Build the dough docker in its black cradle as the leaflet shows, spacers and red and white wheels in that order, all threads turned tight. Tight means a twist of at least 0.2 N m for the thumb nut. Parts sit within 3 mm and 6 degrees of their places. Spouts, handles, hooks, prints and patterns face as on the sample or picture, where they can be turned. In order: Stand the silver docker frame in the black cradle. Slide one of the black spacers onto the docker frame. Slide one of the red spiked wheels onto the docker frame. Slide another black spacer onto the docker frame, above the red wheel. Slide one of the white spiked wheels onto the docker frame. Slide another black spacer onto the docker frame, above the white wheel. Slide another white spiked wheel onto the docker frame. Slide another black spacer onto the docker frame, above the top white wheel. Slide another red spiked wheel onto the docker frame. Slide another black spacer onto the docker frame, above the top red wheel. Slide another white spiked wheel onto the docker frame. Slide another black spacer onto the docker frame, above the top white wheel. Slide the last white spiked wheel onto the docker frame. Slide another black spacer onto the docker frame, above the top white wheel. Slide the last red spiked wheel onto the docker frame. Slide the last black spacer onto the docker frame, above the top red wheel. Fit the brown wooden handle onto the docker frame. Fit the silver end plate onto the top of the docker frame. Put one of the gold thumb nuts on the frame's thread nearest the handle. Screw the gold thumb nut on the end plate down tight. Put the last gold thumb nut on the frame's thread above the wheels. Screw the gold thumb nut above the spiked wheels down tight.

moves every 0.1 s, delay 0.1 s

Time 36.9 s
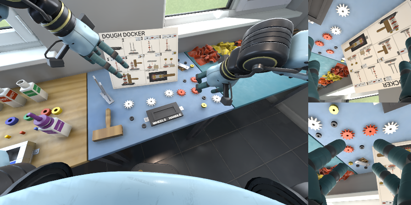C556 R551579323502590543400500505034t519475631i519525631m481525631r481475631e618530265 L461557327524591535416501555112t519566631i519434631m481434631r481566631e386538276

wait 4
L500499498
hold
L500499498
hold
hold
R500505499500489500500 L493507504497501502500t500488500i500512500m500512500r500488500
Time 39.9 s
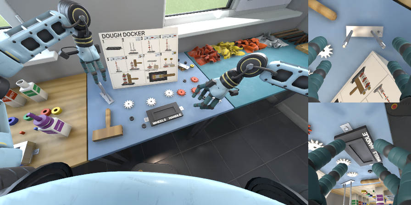C556 R551604322458591502495500400034t519475631i519525631m481526631r481475631e622545262 L431587347488599488429500570082t519549631i519451631m481451631r481549631e396545290

hold
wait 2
L501504501t500501500r500501500
L502509504500501500500
L503516507
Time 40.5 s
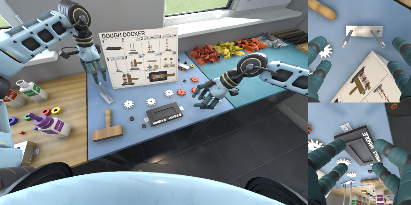C556 R551604322458591502495500400034t519475631i519525631m481526631r481475631e622545262 L431588348488599488429500570082t519549631i519451631m481451631r481549631e397546291

L503521508
L502524505
L501524502
L500520500501501500500
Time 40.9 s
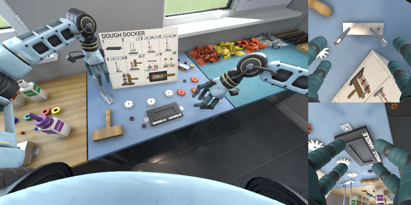C556 R551604322458591502495500400034t519475631i519525631m481526631r481475631e622545262 L432596350488598487429501571082t519550631i519451631m481451631r481549631e398548292

L500516499
hold
L500504498
hold
